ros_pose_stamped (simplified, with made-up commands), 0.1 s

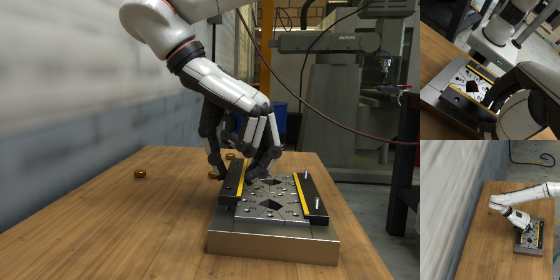R 563 81 79, 0 -2 -100, -100 0 0, 27, tips 21 42 176, 33 90 178, 9 90 178, -15 61 79, -32 59 72. Base. Camera 520 618 243, 16 -97 -20, -99 -16 1
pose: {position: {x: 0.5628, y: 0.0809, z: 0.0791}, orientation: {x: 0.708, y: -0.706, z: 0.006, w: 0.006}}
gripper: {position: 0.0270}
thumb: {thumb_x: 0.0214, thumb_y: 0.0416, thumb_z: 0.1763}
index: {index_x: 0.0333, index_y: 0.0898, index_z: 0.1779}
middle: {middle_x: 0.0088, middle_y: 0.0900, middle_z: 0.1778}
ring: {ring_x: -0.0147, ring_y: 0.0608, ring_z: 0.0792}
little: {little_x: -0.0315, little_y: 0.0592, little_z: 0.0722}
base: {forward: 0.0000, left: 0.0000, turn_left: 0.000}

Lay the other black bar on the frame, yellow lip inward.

pose: {position: {x: 0.5627, y: 0.0809, z: 0.0752}, orientation: {x: 0.708, y: -0.706, z: 0.006, w: 0.005}}
gripper: {position: 0.0120}
thumb: {thumb_x: 0.0236, thumb_y: 0.0705, thumb_z: 0.1672}
index: {index_x: 0.0312, index_y: 0.0747, index_z: 0.1733}
middle: {middle_x: 0.0077, middle_y: 0.0762, middle_z: 0.1719}
ring: {ring_x: -0.0151, ring_y: 0.0612, ring_z: 0.0787}
little: {little_x: -0.0304, little_y: 0.0591, little_z: 0.0728}
